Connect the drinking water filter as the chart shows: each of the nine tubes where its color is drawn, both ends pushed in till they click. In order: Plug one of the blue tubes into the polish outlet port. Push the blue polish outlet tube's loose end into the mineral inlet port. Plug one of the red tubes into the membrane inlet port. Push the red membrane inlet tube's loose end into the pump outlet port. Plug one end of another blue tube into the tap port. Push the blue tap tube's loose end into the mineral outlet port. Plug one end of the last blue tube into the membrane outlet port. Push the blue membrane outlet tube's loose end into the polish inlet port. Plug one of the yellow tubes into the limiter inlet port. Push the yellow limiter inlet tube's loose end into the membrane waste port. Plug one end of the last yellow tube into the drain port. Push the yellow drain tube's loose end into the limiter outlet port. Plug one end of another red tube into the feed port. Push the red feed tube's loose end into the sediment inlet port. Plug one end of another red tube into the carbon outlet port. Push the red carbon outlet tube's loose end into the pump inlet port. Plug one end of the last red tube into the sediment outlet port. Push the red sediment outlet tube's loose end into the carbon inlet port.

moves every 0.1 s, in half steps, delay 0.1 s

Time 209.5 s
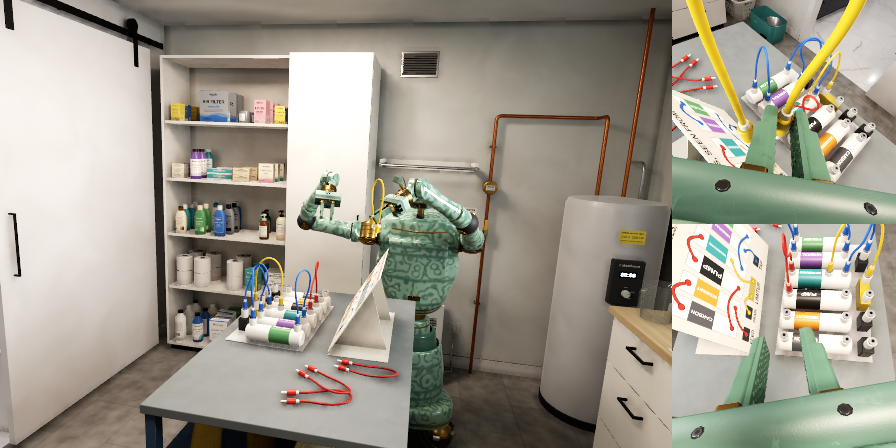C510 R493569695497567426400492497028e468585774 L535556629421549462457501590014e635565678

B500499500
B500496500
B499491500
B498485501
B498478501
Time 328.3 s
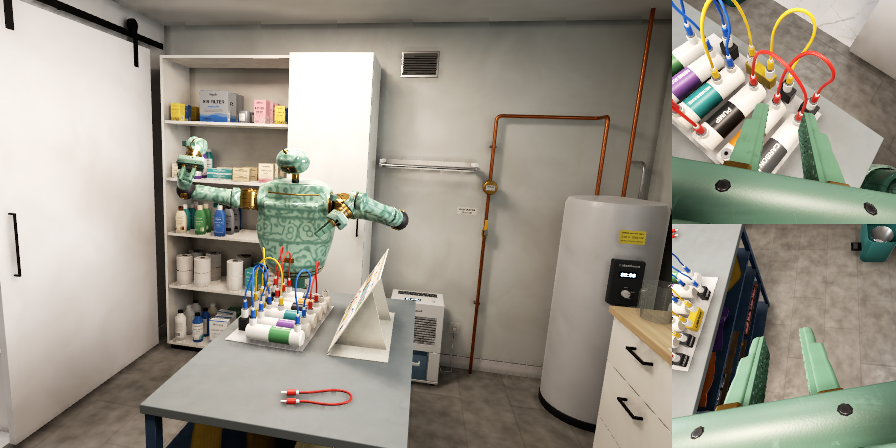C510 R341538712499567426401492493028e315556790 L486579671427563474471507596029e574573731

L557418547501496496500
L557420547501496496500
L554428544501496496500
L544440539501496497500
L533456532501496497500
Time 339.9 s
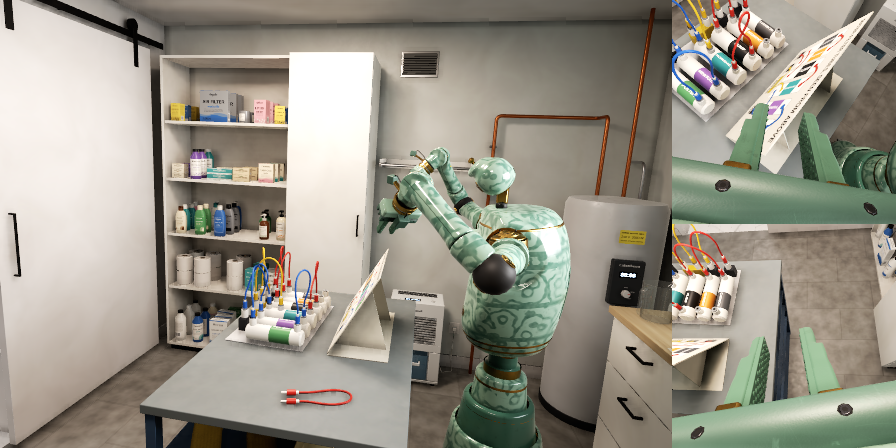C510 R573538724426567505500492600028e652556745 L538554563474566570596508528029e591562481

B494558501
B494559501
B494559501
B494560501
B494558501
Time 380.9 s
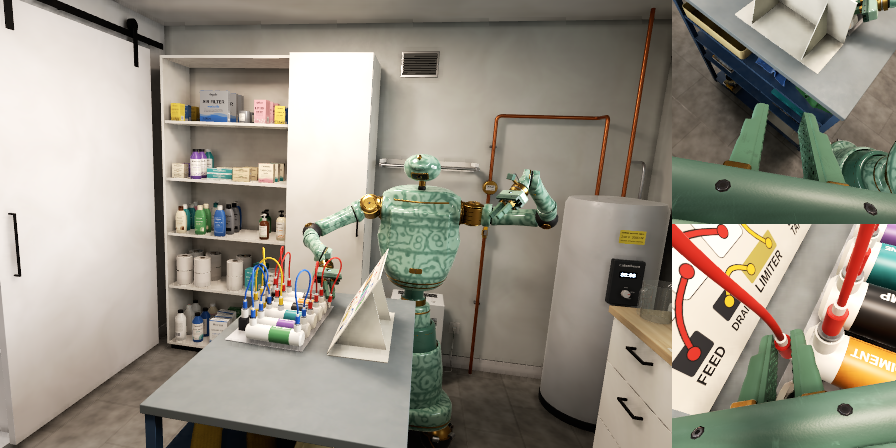C510 R501639653517558420407483468013e476598767 L656554662431566471467507594029e735562718

R483458518508484506500
R475456527512478505500
R478460530511472496500
R484464528511470488500
R491466524507472483500
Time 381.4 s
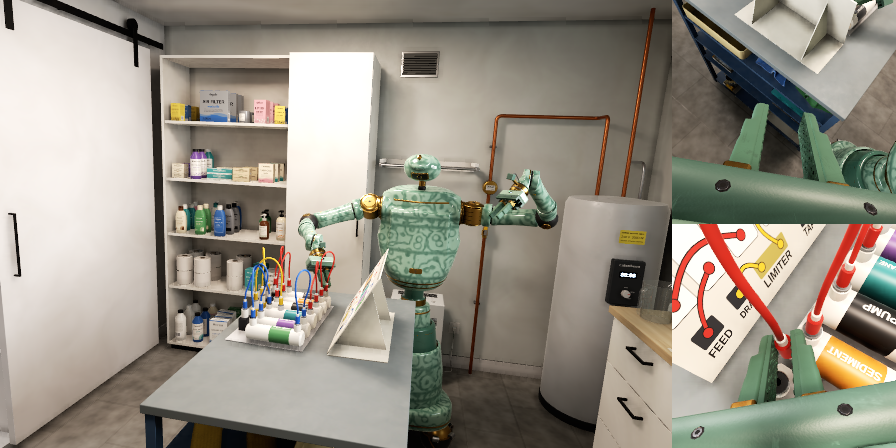C510 R496629659530564429414486450013e471587769 L656554662431566471467508594029e735562718

R496468520505474482500
R498476515505478482500
R501486510503482484500
R502494506501490489500
R501498502
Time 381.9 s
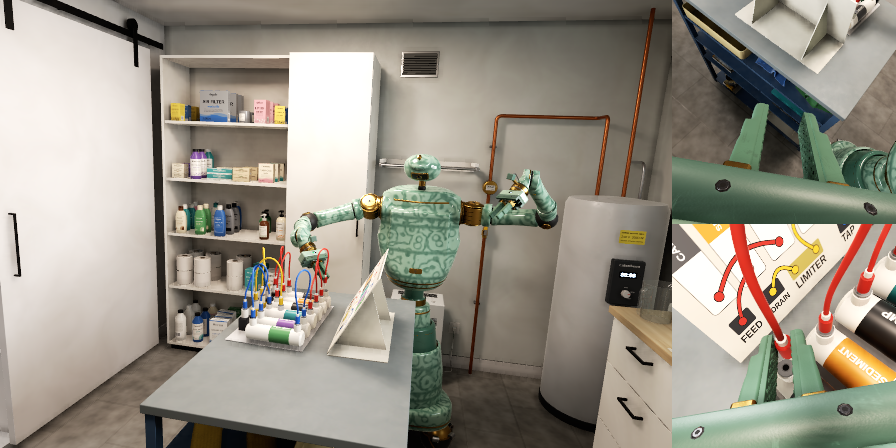C510 R495623663553560440425500434013e471586768 L656554662431566471467507594029e735562718

hold
hold
R500508506
R502516512
R502520514
R501518510
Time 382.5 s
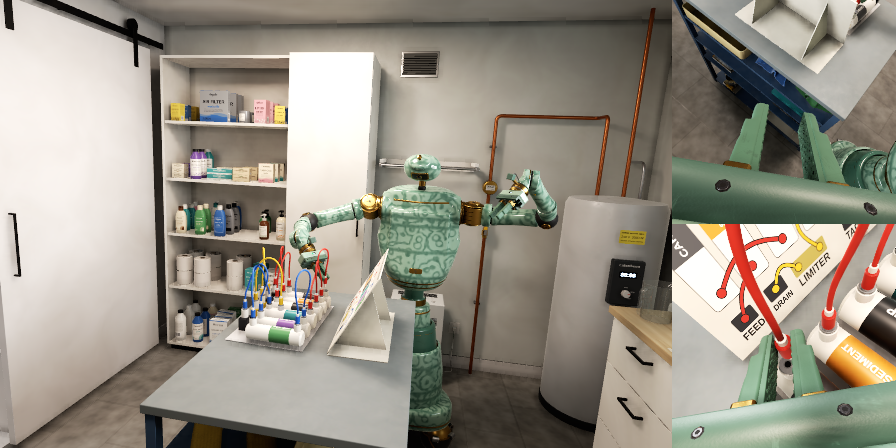C510 R496624664553560440425501434013e471586769 L656554662431566471467507594029e735562718

R502516506
R503514501
R502512499
R500512500
R500510500
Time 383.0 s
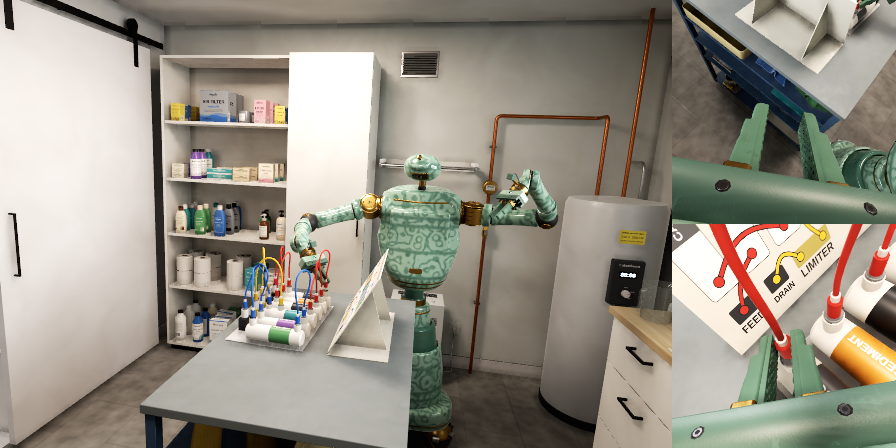C510 R496628665553560440425501434013e471587770 L656554662431566471467507594029e735562718

hold
hold
hold
R500510500
R501518502
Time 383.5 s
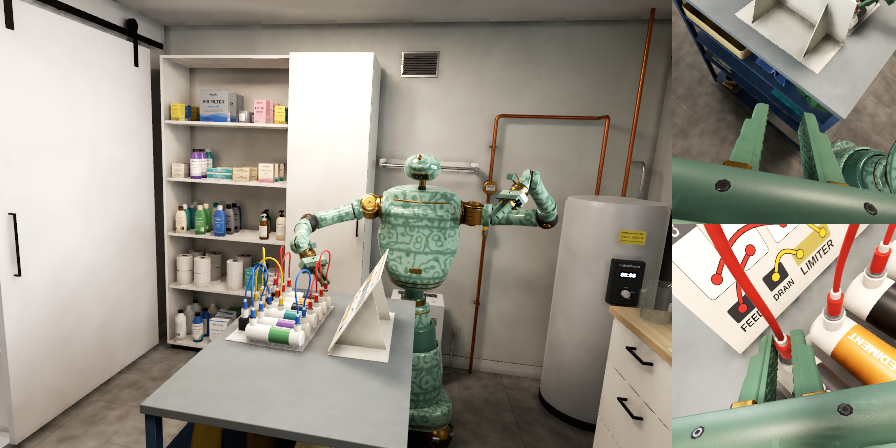C510 R496630665553560440425501434013e471588769 L656554662431566471467508594029e735562718

R501526502
R501530502
R501528502
R501522502
R501514502
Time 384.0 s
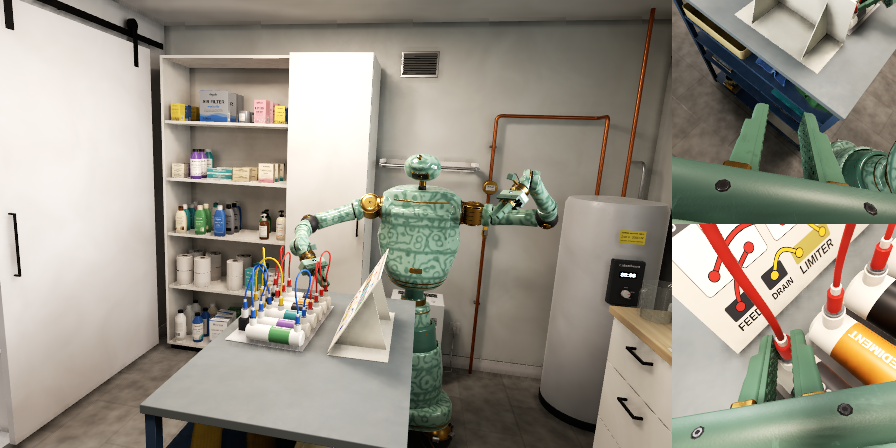C510 R496631665554558439425500434013e472589770 L656554662431566471467508594029e735562718

R501506502
R501504502
hold
hold
R501504502503498501515
hold
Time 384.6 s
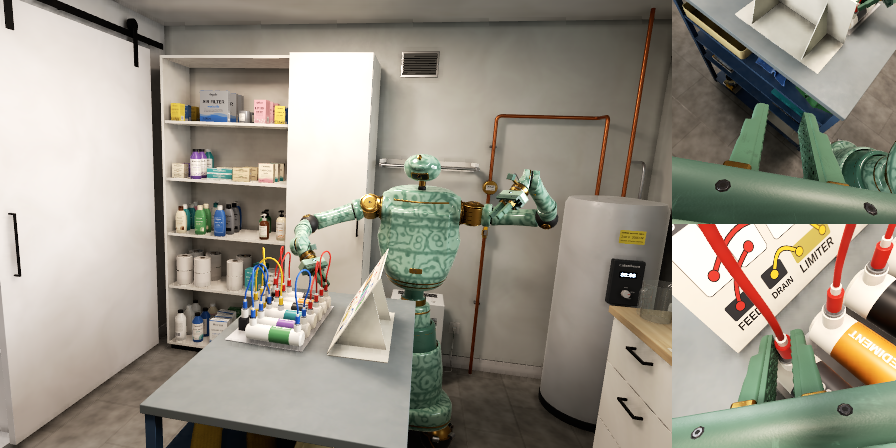C510 R496631665553559440425500434013e471589770 L656554662431566471467507594029e735562718

hold
hold
R495492506
R484482517
R472464532
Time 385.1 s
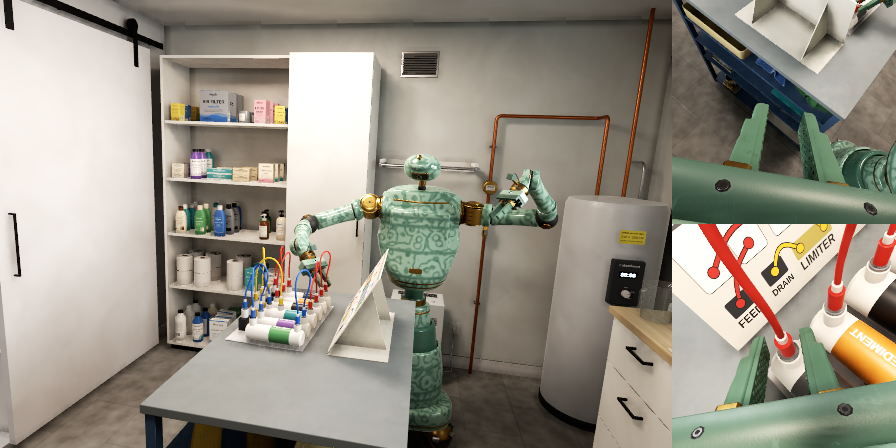C510 R496631666554560441426501433028e471588769 L656554662431566471467507594029e735562718

R461444542
R463424541500502500500
R472410532
R480402523499500498500
R483400518
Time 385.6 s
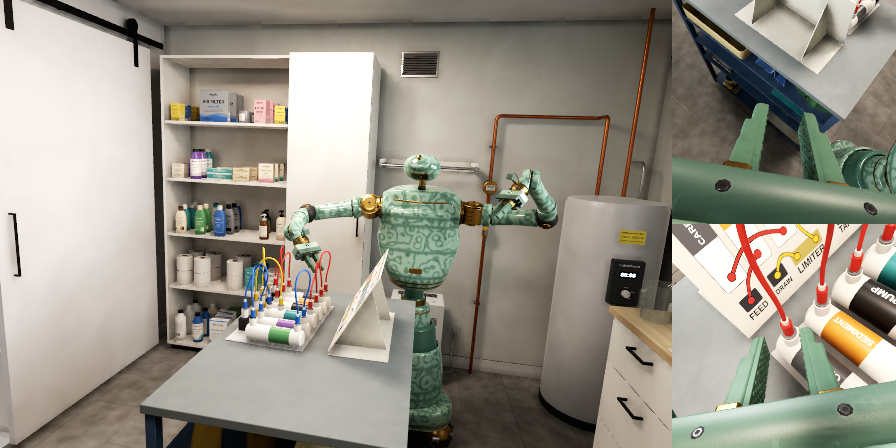C510 R487613675553560440425500434028e468573780 L656554662431566471467508594029e735562718

R484412517
R485426519
R488446514
R488464510
R491480505
